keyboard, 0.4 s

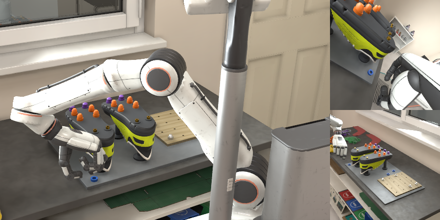R -203 920 1409, 14 98 -11, 90 -9 42, 6, tips 25 46 152, 26 86 154, 9 61 103, -14 58 92, -30 56 83. Base. Camera 981, 2 44 90, 100 -4 0

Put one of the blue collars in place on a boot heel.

> d4 f4 w15 i5 e8 j2 z7 thumb 0 1 0 index 0 -1 0 middle 0 1 -1 ring 1 0 0 little -1 -1 0
